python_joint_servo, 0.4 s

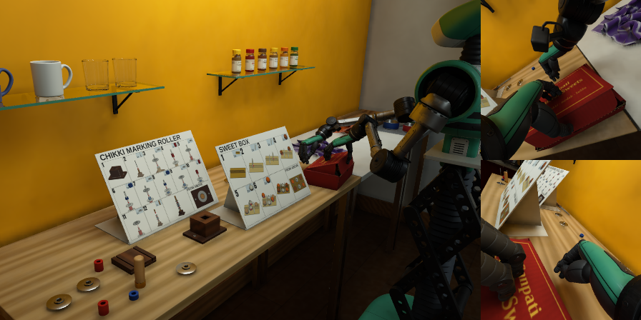R joints 55 11 -61 41 100 -45 -45, 584 13 64, -11 35 -93, 65 73 20, 0, tips 13 61 117, 20 46 124, 5 40 119, -13 51 122, -27 53 109. L joints 23 14 -52 106 -5 -86 62, 436 -10 102, 4 -8 -100, -99 -13 -3, 73, tips 16 -10 125, 21 -95 124, 5 -101 123, -12 -97 121, -28 -83 109. Torso joints 402. Base. Camera -256 1602 660, 58 -75 -32, -78 -62 3
right.servo_j([0.952, 0.196, -1.063, 0.713, 1.750, -0.777, -0.783])
right.gripper.move(0.000)
right.move_thumb(0.013, 0.061, 0.117)
right.move_index(0.020, 0.046, 0.124)
right.move_middle(0.005, 0.040, 0.119)
right.move_ring(-0.013, 0.051, 0.122)
right.move_little(-0.027, 0.053, 0.109)
left.servo_j([0.404, 0.245, -0.908, 1.850, -0.085, -1.497, 1.085])
left.gripper.move(0.073)
left.move_thumb(0.016, -0.010, 0.125)
left.move_index(0.021, -0.095, 0.124)
left.move_middle(0.005, -0.101, 0.123)
left.move_ring(-0.012, -0.097, 0.121)
left.move_little(-0.028, -0.083, 0.109)
torso.move(0.402)
base.move(0.000, 0.000, 0.000)

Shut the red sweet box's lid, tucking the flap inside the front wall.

right.servo_j([0.951, 0.186, -1.057, 0.693, 1.754, -0.778, -0.800])
right.move_thumb(0.017, 0.064, 0.115)
right.move_index(0.019, 0.037, 0.119)
right.move_middle(0.005, 0.044, 0.122)
left.servo_j([0.414, 0.233, -0.902, 1.837, -0.083, -1.509, 1.086])
left.gripper.move(0.055)
left.move_thumb(0.015, -0.014, 0.125)
left.move_index(0.020, -0.081, 0.125)
left.move_middle(0.004, -0.084, 0.125)
left.move_ring(-0.012, -0.093, 0.122)
